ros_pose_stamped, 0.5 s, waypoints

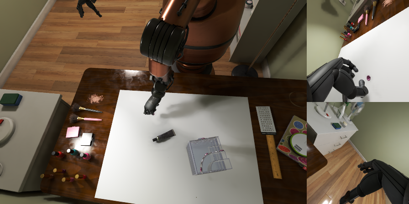R 545 98 303, 0 0 -100, 100 0 0, 81, tips 13 -10 103, 18 89 104, 3 90 105, -11 90 102. L 200 475 40, -9 7 -99, -60 -80 -1, 15, tips 14 -20 90, 14 -59 91, 5 -37 62, -8 -34 55. Camera 81 797 817, 14 -43 -89, -99 -14 -9
right_pose: {position: {x: 0.5447, y: 0.0980, z: 0.3034}, orientation: {x: 0.707, y: 0.707, z: 0.000, w: 0.000}}
right_gripper: {position: 0.0806}
right_thumb: {thumb_x: 0.0125, thumb_y: -0.0103, thumb_z: 0.1033}
right_index: {index_x: 0.0178, index_y: 0.0890, index_z: 0.1043}
right_middle: {middle_x: 0.0033, middle_y: 0.0896, middle_z: 0.1053}
right_ring: {ring_x: -0.0106, ring_y: 0.0899, ring_z: 0.1022}
left_pose: {position: {x: 0.2004, y: 0.4752, z: 0.0403}, orientation: {x: -0.948, y: 0.314, z: 0.054, w: 0.021}}
left_gripper: {position: 0.0150}
left_thumb: {thumb_x: 0.0136, thumb_y: -0.0200, thumb_z: 0.0904}
left_index: {index_x: 0.0142, index_y: -0.0586, index_z: 0.0910}
left_middle: {middle_x: 0.0050, middle_y: -0.0367, middle_z: 0.0624}
left_ring: {ring_x: -0.0083, ring_y: -0.0338, ring_z: 0.0554}

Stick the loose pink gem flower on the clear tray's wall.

right_pose: {position: {x: 0.5448, y: 0.0980, z: 0.3033}, orientation: {x: 0.707, y: 0.707, z: 0.000, w: 0.000}}
left_pose: {position: {x: 0.1995, y: 0.4742, z: 0.0080}, orientation: {x: -0.948, y: 0.314, z: 0.054, w: 0.020}}
left_gripper: {position: 0.0154}
left_thumb: {thumb_x: 0.0135, thumb_y: -0.0191, thumb_z: 0.0900}
left_index: {index_x: 0.0138, index_y: -0.0583, index_z: 0.0908}
left_middle: {middle_x: 0.0051, middle_y: -0.0367, middle_z: 0.0623}
left_ring: {ring_x: -0.0083, ring_y: -0.0340, ring_z: 0.0560}
